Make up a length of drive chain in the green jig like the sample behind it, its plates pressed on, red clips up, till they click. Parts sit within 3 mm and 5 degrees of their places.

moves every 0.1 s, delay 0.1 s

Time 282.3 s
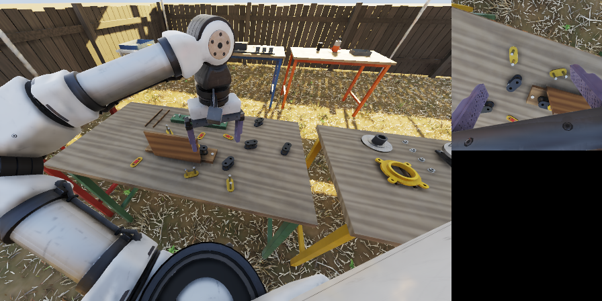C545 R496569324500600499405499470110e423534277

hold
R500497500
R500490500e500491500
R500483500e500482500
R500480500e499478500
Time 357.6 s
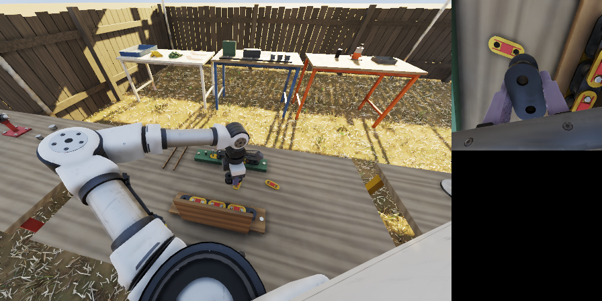C545 R508629339500600500518500402036e429553299

R452500549501521500500
R452500549500520501500
R454500548500516501500
R459501544501511501500
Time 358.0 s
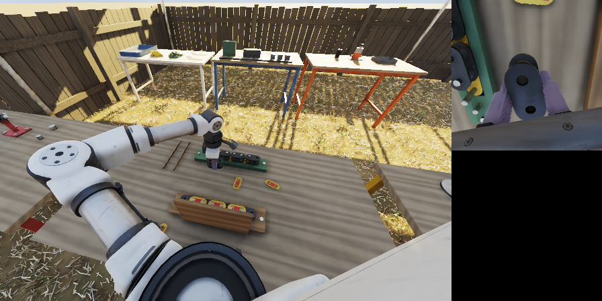C545 R488630358500600500490500401036e425558295

R468500534501506500500
R479500523
R491499512
R498499505
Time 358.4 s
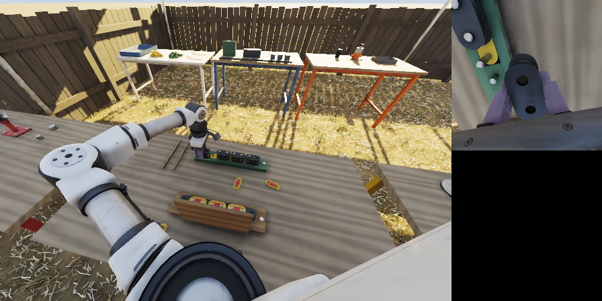C545 R474630372501600499479500402036e425561297

hold
hold
hold
R506499510
R512500520500501500500
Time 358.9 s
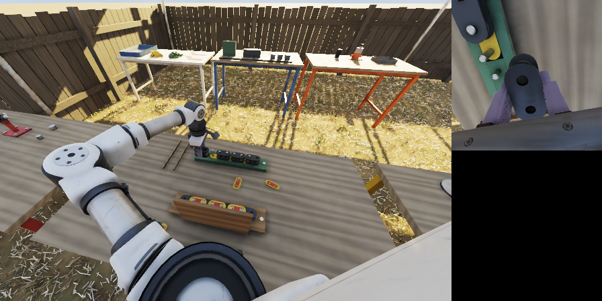C545 R474630374500600500479500402036e426561298

R516501527
R516502527
R512503520
R507506512
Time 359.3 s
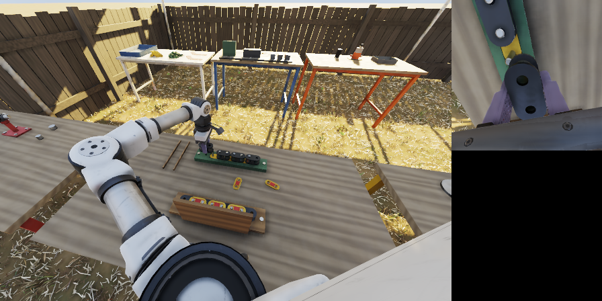C545 R479631383500600499479499402036e433562306

R502508505
R500508501
R500508500
R500508500
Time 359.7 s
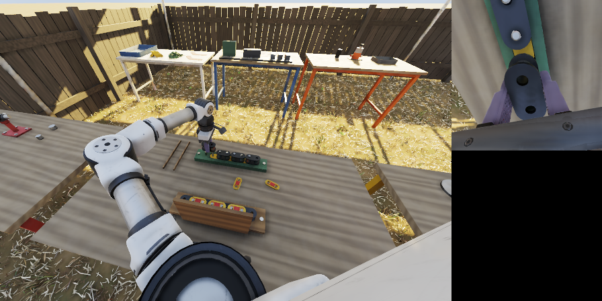C545 R481634386500600500479500402036e435564309

hold
hold
hold
R500499499
hold
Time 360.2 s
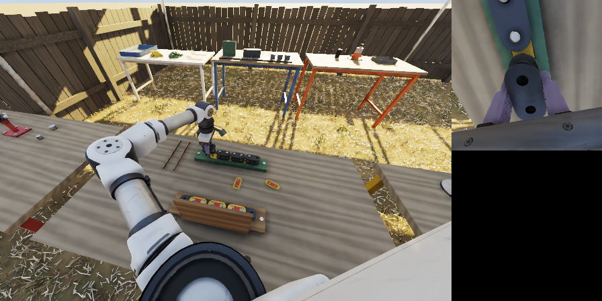C545 R481636386500600500479500402036e435566309

R500502500
R500508500
R500514500
R500517500
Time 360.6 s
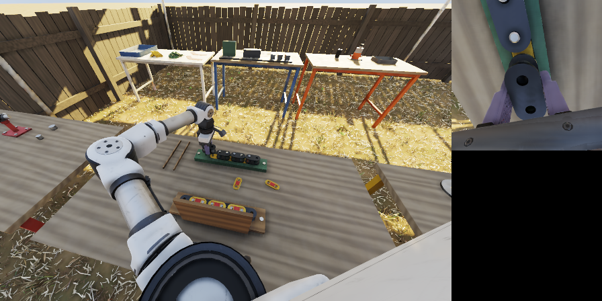C545 R481638386500600500479500402036e435566309

R500516500
R500515500
R500510500
hold
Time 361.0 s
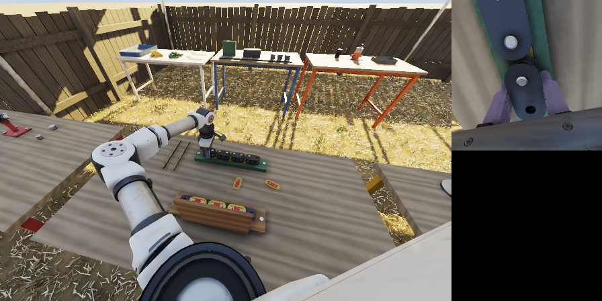C545 R481645386500600500479500402036e435570310

hold
R500502500500500500510
hold
hold
hold
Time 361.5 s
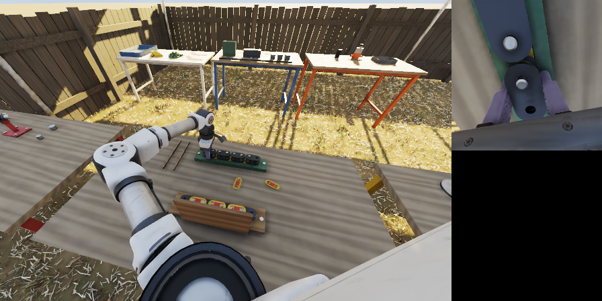C545 R481646386500600500478500402041e435570310

hold
hold
R500488500
R499476499
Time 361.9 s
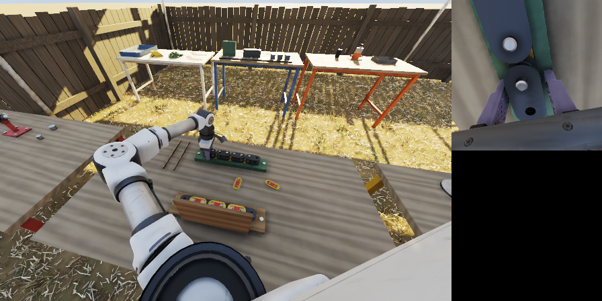C545 R481646386500600500478500402046e435571310

R498465496501499500500
R496462489500497500514
R489467475500490500500
R482475460499482500500
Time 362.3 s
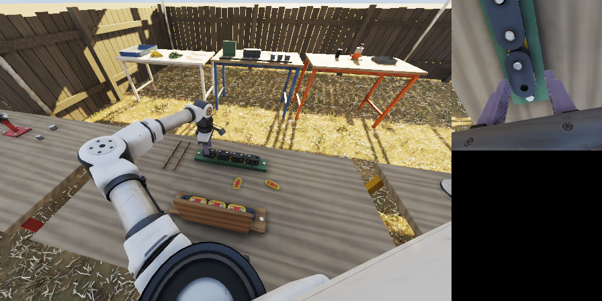C545 R479632383500600500482500402046e433564307

R476481448499476500500
R474481443499472500500
R473481441500470500500
R473481440500469500500
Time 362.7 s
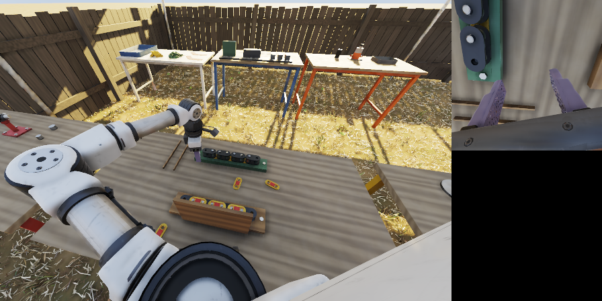C545 R470624363500600500516501401060e422555291

R473481440499469499500
R473482440499469499500e485484434
R473482440499470499500e487492431
R473482440499470500500e489503430
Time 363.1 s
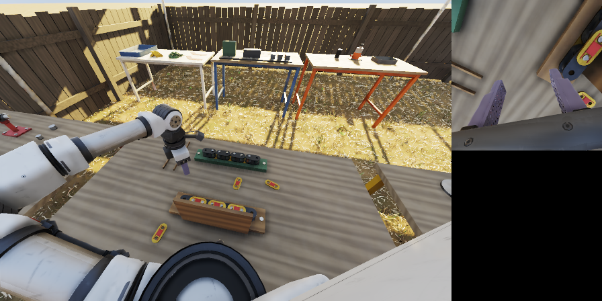C545 R459616339500600501555501417060e414547265

R472483440499470500500e495503429
R473489442499470500500e502499428
R476503449499473499500e507498436
R480519457499478499500e507506447
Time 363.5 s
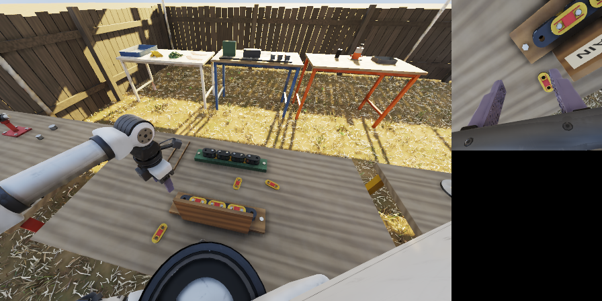C545 R448610316500600501584501446060e411547236

R482537463499485500500
R484549466500491500500
R487554471500496500500
R490551477
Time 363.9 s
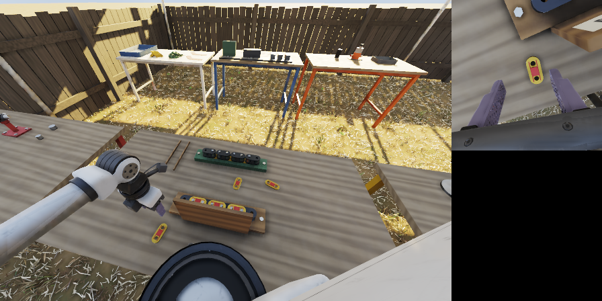C545 R441626300500600500593500463060e414552217

R494541487
R497529495
R499515499
R500505500
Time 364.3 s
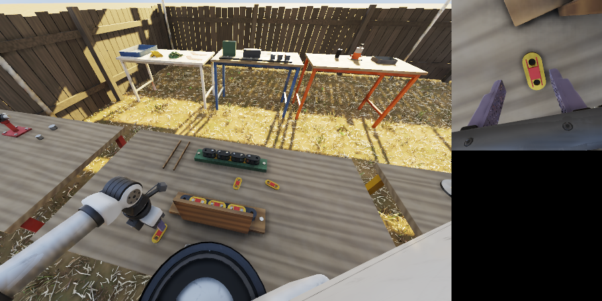C545 R439641296500600500593500463060e414560211

hold
hold
hold
R499511497500499500500
R498522494500498500500
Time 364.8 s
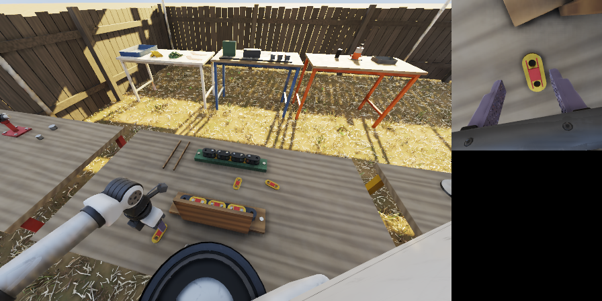C545 R439642296500600500593500463060e414561212

R498526493
R499522495
R500513497
R500505499
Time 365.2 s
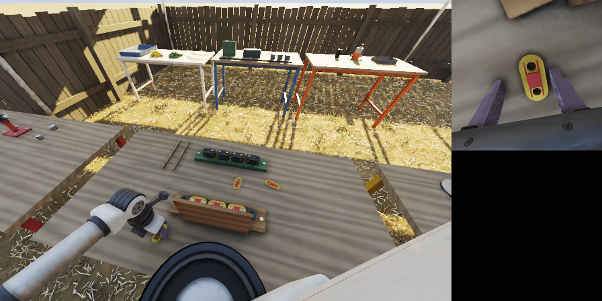C545 R439651293500600500593500464060e413565210

hold
hold
R500500500500500500461
hold
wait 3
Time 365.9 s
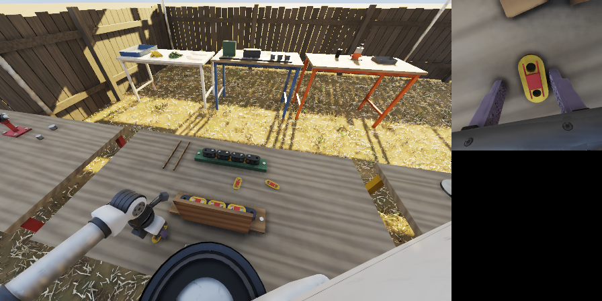C545 R439652293500600500593500464051e413566210

hold
hold
hold
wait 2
R500488500
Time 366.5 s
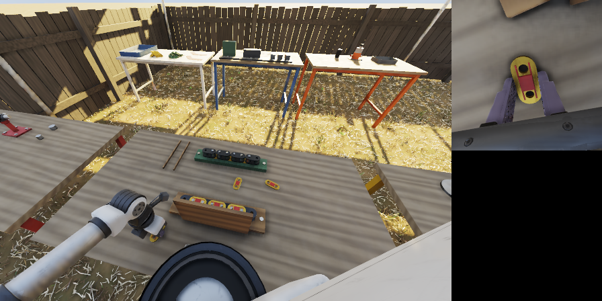C545 R439652293500600500593500464030e413566210

R500475500
R500458501
R502447503500501500500
R506440510500504500500e505472505
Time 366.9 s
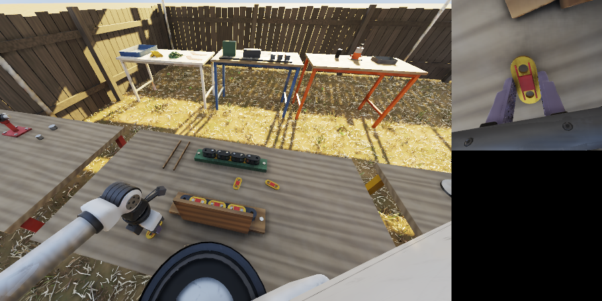C545 R439640294500600500593500465030e415561209

R511440519500507500500e500475516
R515443525499512500500
R517450528499516500500
R520465535500521500500
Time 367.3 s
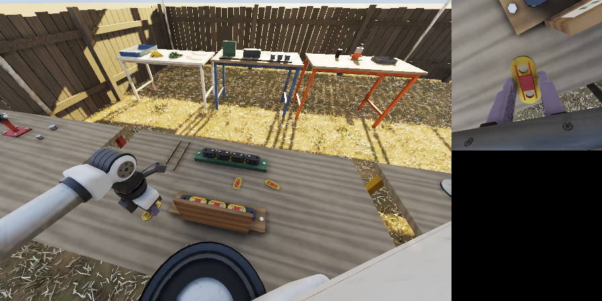C545 R443616301500600500588500453030e415550214

R523481542500525500500
R528496550500529500500
R531506555500532499500
R532515557501533499500
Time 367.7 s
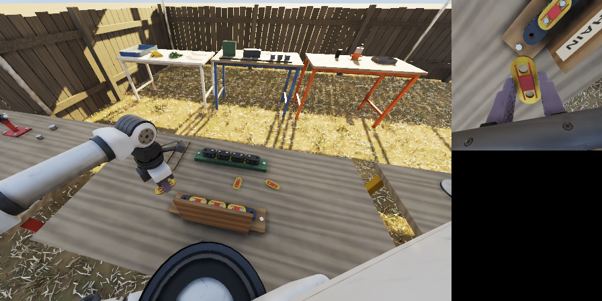C545 R453610319500600499566500425030e412546235

R530520556501533500500
R530523555501533500500
R531524555501533500500
R531524555501533500500
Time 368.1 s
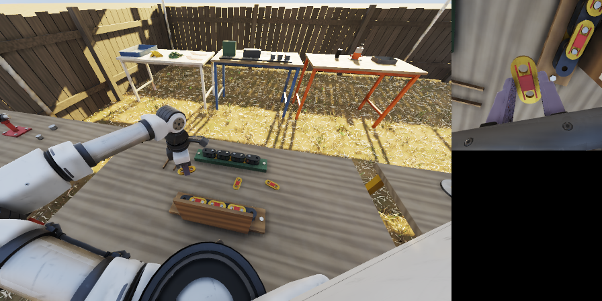C545 R466618341500600499525499403030e412552265

R530524554501532500500
R528522551501526500500
R525520547501519500500
R519516536501510500500
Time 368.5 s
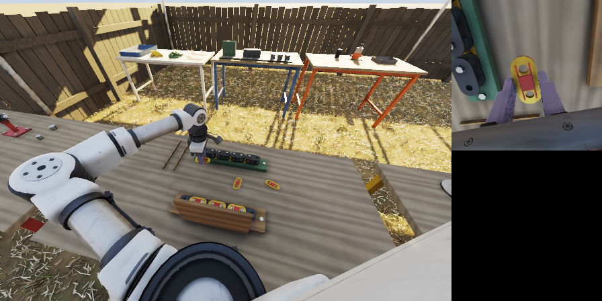C545 R478627362500600499485499401030e420560289

R512511525
R506505513
hold
hold
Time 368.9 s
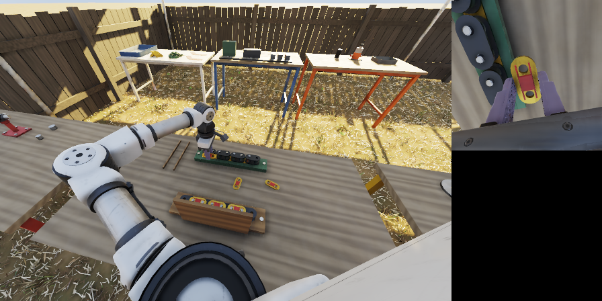C545 R483631371500600500479500402030e427563300

hold
hold
R505500511500501500500
R512500522
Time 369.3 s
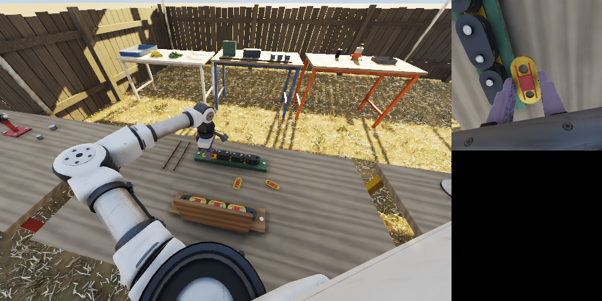C545 R483631371500600500479500402030e427563300

R517502530
R516503529
R512504521
R507506512
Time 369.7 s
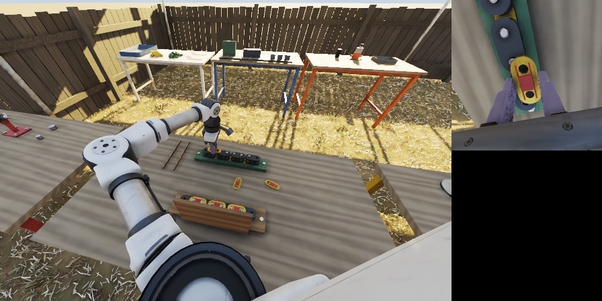C545 R489632382500600499479499402030e435565309

R503508505
R500509502
R500510500
R500510500
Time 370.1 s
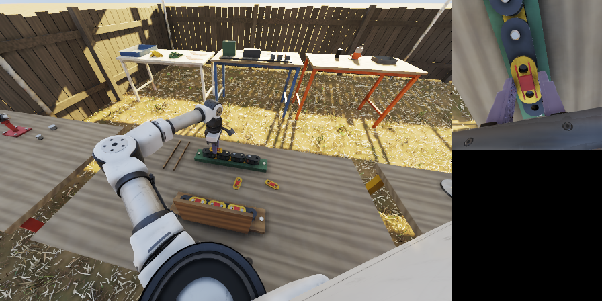C545 R490635384500600500479500402030e437567311

R500507500
R500503500
hold
hold
R500502500500500500510
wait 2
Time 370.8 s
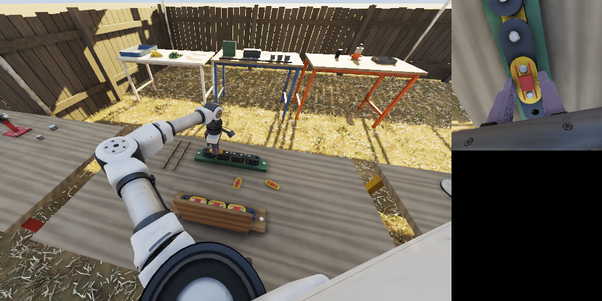C545 R490637384500600500479500402030e437568312

hold
hold
hold
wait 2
R502490497500499500500
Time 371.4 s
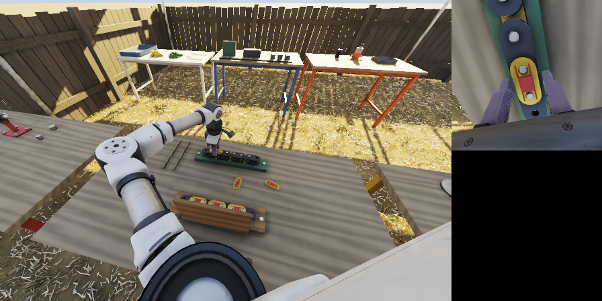C545 R490637384500600500479500402040e437568311

R505482493500496500510
R510481487500489500500
R514487481500481500500
R518492477500473500500
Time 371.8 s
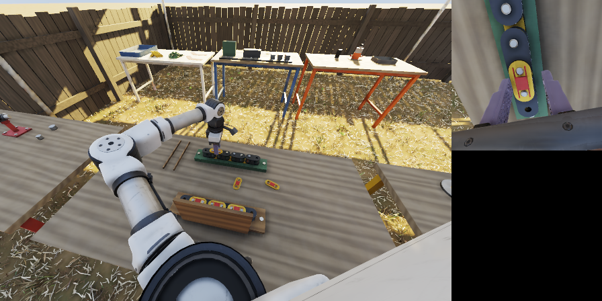C545 R493631381500600500489500401043e437565311

R520495474500467500500
R521498473499465499500
R520501473499464499500
R520507474499464499500
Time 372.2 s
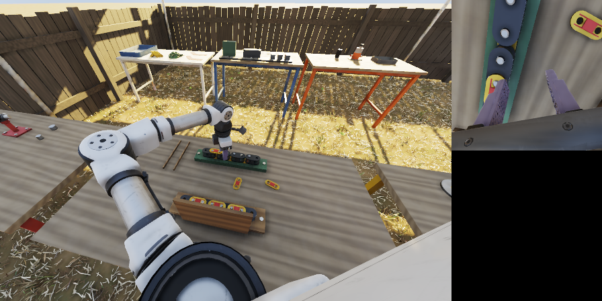C545 R500630370500600500533500406050e435561309

R520512474500464500500e500500500
R520515474499465500500
R520516473499465500500
R520516474500468499500
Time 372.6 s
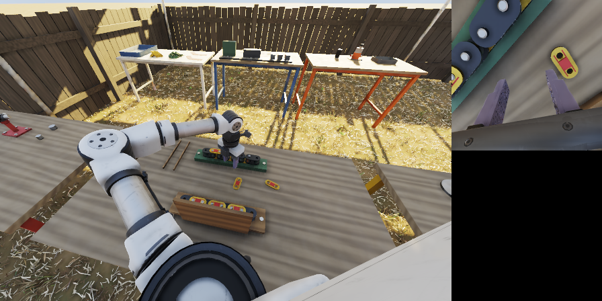C545 R508634360500600500574500433050e435560308

R520516475500472499500
R517514478499481499500
R514511482499489500500
R508507490500495500500
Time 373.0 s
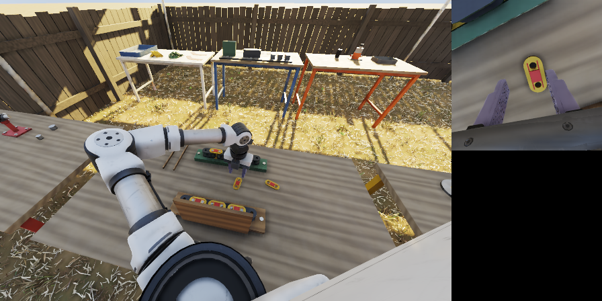C545 R516640350500600500592500461050e437560310

R503503496
hold
hold
hold
R499511497
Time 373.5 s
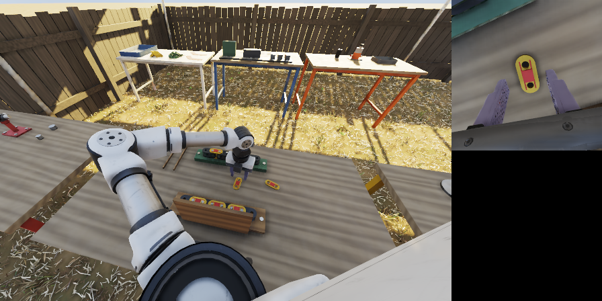C545 R517641348500600500593500464050e438561311

R497522494500501500500
R497527493
R498522496
R499514497
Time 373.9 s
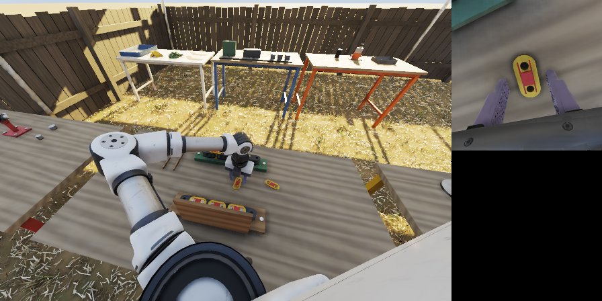C545 R516648346500600500593500463050e437564311

hold
hold
hold
R500500500500500500470
hold
